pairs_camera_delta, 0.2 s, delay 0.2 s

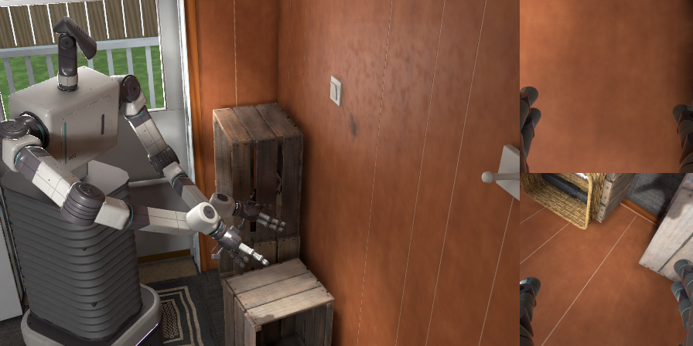R -22 294 1987, 70 66 29, -48 12 87, 126, tips 0 -75 146, 12 74 147, -12 74 147. L 59 166 2291, 89 20 41, -29 -45 84, 126, tips 0 75 145, 12 -74 147, -12 -74 147. Camera 1947, 0 -88 -48

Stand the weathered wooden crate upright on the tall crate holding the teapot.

R: position x=+0 y=+37 z=+20 | L: position x=-1 y=+35 z=+20 rotation rx=+0.5 ry=+0.0 rz=+0.1
